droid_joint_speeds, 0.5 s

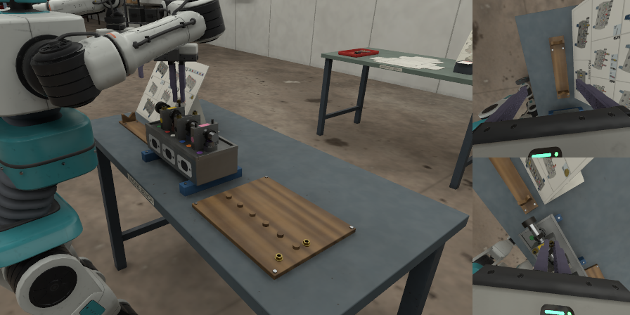R joints 104 4 -96 74 -75 90 -153, 475 32 191, 0 -1 -100, 67 -74 1, 12. L joints 105 62 -90 102 -80 101 -57, 443 324 215, 0 0 -100, 99 -15 0, 128. Torso joints 359. Base. Camera -178 -865 504, 65 63 -43, 70 -71 1

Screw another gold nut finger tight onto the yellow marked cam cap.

[-0.02, 0.00, -0.02, 0.01, 0.00, -0.03, 0.22, 1.00, 0.00, 0.00, 0.00, 0.00, 0.00, 0.00, 0.00, 0.00, 0.000, 0.000, 0.000, 0.000]
